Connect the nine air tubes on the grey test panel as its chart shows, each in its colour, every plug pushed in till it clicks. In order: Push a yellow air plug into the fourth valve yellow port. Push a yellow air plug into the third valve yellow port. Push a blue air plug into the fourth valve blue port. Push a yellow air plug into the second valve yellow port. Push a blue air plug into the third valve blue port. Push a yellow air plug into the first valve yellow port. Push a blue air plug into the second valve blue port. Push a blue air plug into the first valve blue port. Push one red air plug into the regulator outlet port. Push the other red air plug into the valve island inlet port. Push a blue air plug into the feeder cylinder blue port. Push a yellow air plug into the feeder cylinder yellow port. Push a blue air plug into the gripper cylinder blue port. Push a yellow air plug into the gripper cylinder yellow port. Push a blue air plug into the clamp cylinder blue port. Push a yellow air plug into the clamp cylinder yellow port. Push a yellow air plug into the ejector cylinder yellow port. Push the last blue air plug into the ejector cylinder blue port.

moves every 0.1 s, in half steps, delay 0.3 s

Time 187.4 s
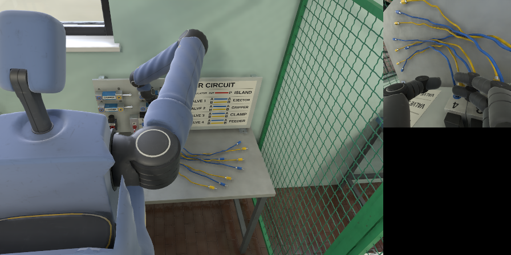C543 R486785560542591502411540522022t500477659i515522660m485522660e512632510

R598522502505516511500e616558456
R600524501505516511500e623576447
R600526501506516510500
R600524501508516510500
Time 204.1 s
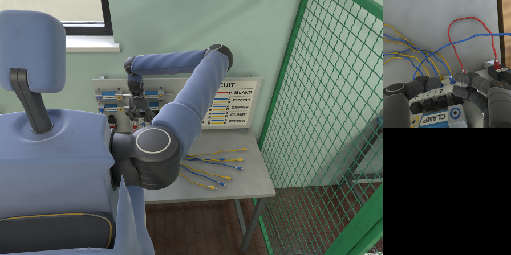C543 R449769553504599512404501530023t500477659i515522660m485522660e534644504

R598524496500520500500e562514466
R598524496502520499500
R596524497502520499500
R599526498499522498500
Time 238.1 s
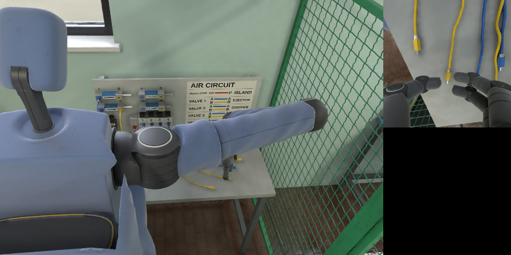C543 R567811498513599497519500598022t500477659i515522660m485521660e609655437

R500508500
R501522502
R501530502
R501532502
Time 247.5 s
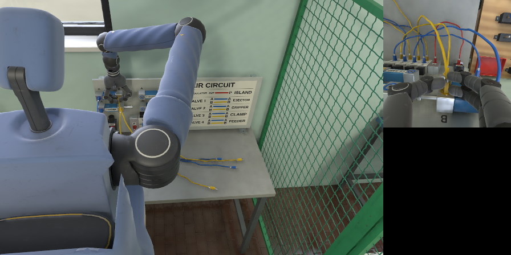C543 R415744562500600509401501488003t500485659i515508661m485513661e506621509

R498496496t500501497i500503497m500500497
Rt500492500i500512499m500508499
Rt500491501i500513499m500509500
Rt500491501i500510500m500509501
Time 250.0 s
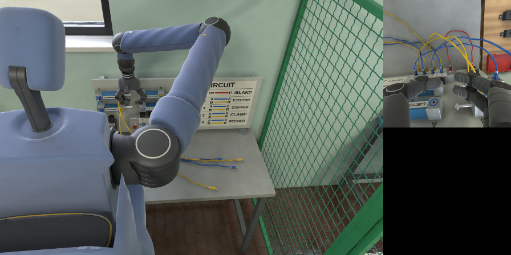C543 R438740551501599510401500510023t500477658i515522660m485522660e530618503

R587544475501528497500
R589544474499528498500e561532470
R590544476500528500500e563528465
R589544474502528499500e564532462
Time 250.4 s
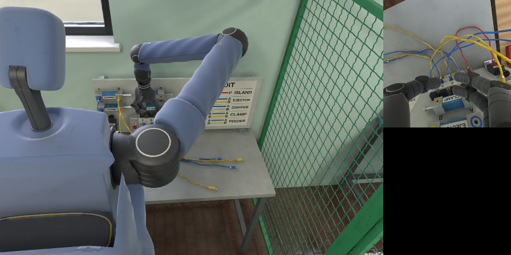C543 R458750546503599510405500532023t500477658i515522660m485522660e547625497

R591544473501528497500e562534461
R589542474500528500500e560530457
R589544474500528500500e560530456
R588542476502528499500e557530455
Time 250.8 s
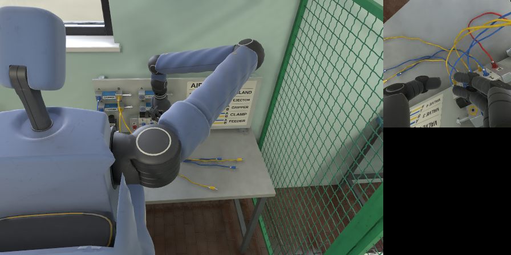C543 R479761541506599509414500552023t500477658i515522660m485522660e562631489

R590544476501528497500e551528457
R589544474501528497500e551532455
R587540475502528499500e549526456
R589544474502528499500e547524452
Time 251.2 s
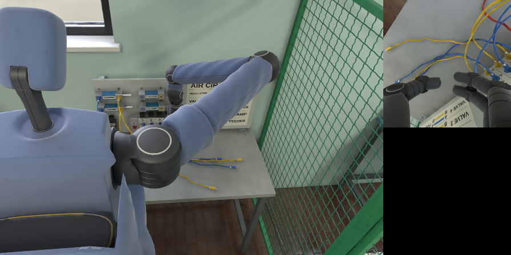C543 R500771536508599508428500569023t500477658i515522660m485522660e575637480

R589544474502528499500
R589544474499528498500
R590542476499528498500
R588542476502528499500e535520455
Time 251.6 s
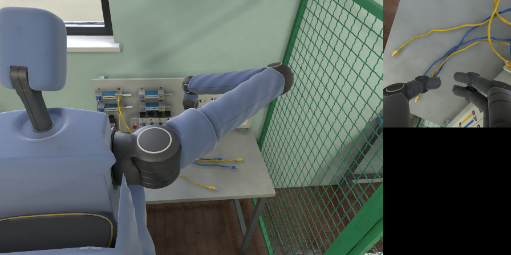C543 R520782531510599506445500583023t500477658i515522660m485522660e586642469

R590542476502528499500e529518460
R589542474501528497500e529518460
R589544474501528497500e527520461
R587544475502528499500e522522465
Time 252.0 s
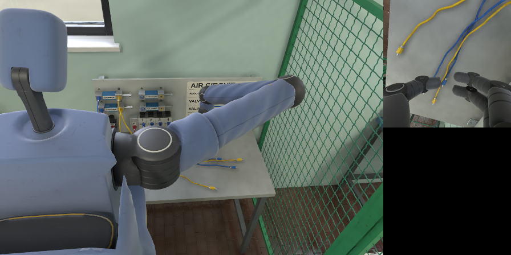C543 R541793526512599504465501594023t500477658i515522660m485522660e595648459

R583540476502526499500e519518468
R574534480501524497500e515516474
R556524483501518497500e507514486
R537514489502512499500
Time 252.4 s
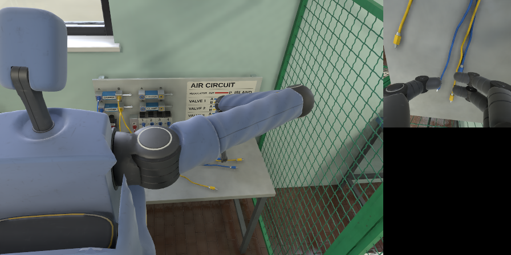C543 R562803521513599501486501599023t500477658i515522660m485522660e601651451

R517506493
hold
hold
hold
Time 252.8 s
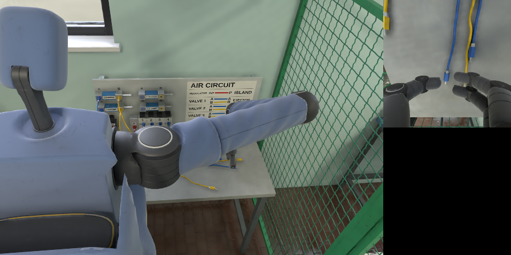C543 R575810518514599500500500600023t500477658i515522660m485522660e604654446

hold
hold
R497494499
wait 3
R499510498500502500500
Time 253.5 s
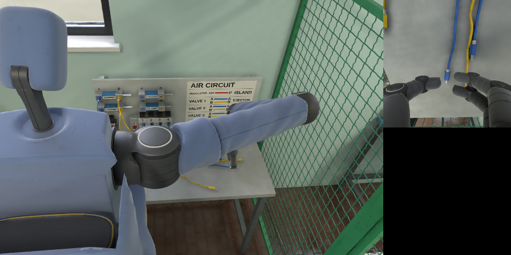C543 R576810518514599500501500600023t500477658i515522660m485522660e604654446

R499524498
R500532500e491528510
R499534498e490538508
R501530497500502500500e490532508
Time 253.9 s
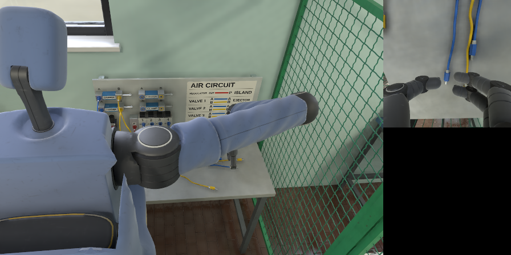C543 R576812518514599500502500600023t500477658i515522660m485522660e604654446

R499524498
R497522499502500499500
R498516496
R498508496
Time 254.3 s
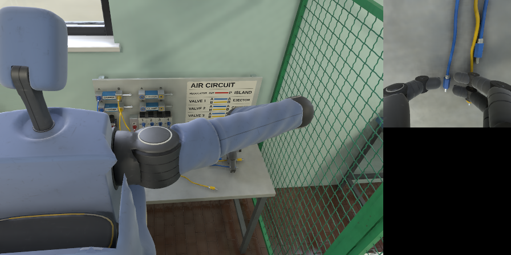C543 R576820518514599499503501600023t500477658i515522660m485522660e602660448

hold
Ri500501503
hold
Rt500504500i500498503m500496500
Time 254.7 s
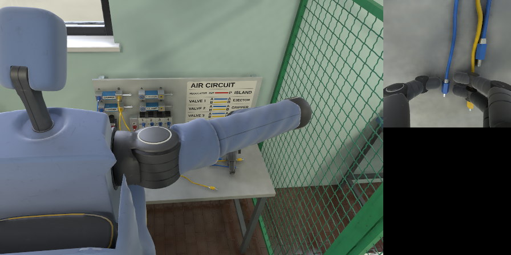C543 R576823519514599500503500600022t500477658i515521658m485522660e601662449

R498502494i500497502m500495500
R498500494t500504500m500495500
Rt500503500i500497502m500495500
Rt500503500i500497502m500495500
Rt500503500i500497502m500495500
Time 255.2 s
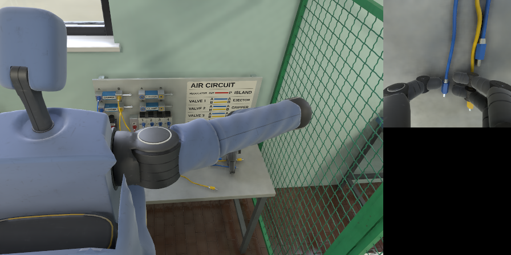C543 R576823519513599500503500600017t500479658i515520658m485519660e601662449

Rt500504500i500497502m500495500
Rt500498500i500497501m500501500
Rt500498500i500496501m500501499
hold
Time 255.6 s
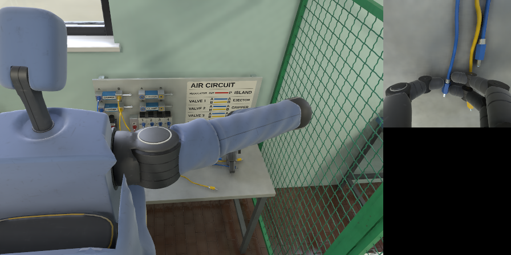C543 R576823519513599500503500600010t500483659i515517659m485514660e601662448

Ri500496501
hold
Ri500496501
hold
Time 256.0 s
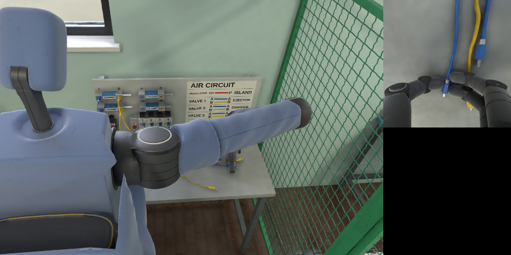C543 R576823519514599500503500600010t500481659i515514659m485514660e601662449

Ri500496501
Ri500496501
Ri500496501
Ri500496501
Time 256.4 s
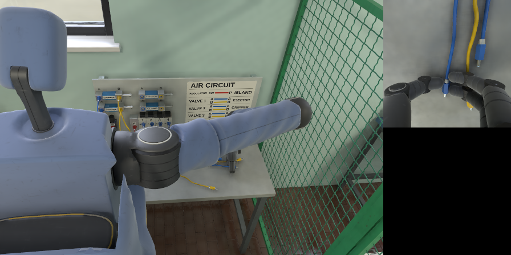C543 R576823519513599500503499600009t500481659i515512659m485515660e601662448

Ri500496501
R500492494i500496500
R500474494i500495500
R498450496i500495499
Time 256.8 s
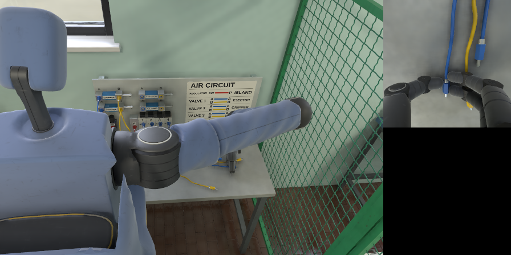C543 R576823519513599500503499600009t500481659i515509660m485515660e601662448

R498428496t500509496i500495497m500495498
R497418497t500516491i500490493m500489494e515466483
R497418499t500521488i500486490m500484492
R493418503497498499500i500485490
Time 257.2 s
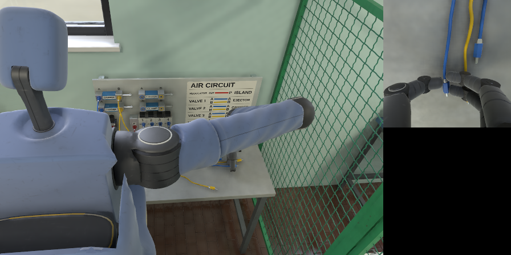C543 R576817519514599500503500600008t500480659i515506661m485515660e603660446

R484422502497494499500
R464426506500488500500t500518489i500484490m500484491
R445432508500480500500e493480514
R423442513497472499500e483480533
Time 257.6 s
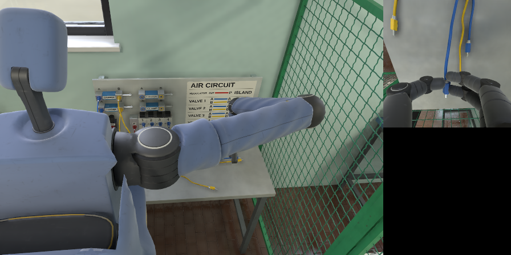C543 R576800518514599500502500600002t500485658i515506660m485514660e607652440

R407456515497468499500e475490545
R398468516498464501500e472492548
R398470516498464501500
R398470516500464500500
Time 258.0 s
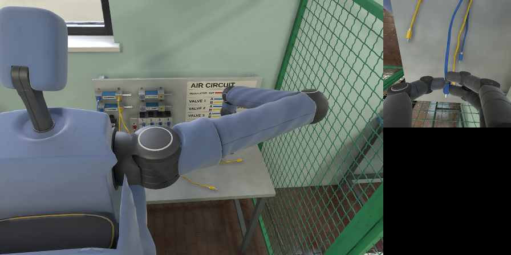C543 R564785521514599502486500599002t500485658i515507661m485514660e607647442

R400468516500464500500
R400468514498464501500e462488555
R398468516498462501500e459488556
R398470516500462500500e456490555
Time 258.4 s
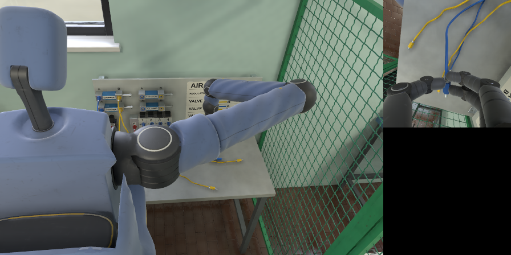C543 R541779525513599506459500591002t500485658i515507661m485514660e600646453

R398470516500464500500e452488557
R400470516499464503500e453490552
R400470516499464503500e450490551
R400468516501462502500e447488550
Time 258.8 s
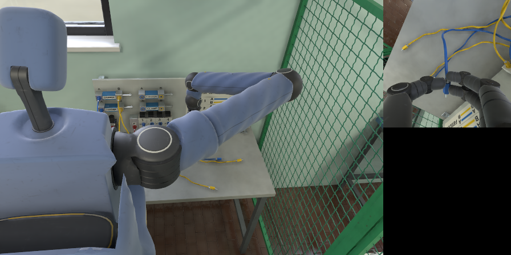C543 R519772528511599509435501576002t500485658i515507661m485514660e590643466

R398468516501462502500e445486549
R398470516500464500500
R398468516500464500500
R400470516500464500500
